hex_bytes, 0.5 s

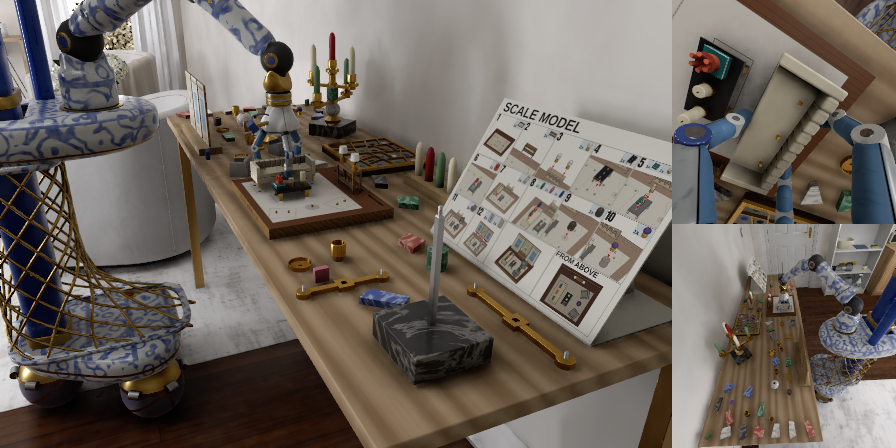R -132 404 1260, 0 100 -1, -39 0 92, 75, tips 0 -48 147, 38 22 147, -38 23 146. Base. Camera 1231, 0 40 92, 100 0 0

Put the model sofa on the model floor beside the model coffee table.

80680B88C814811801942800800800800800800800800800800800800
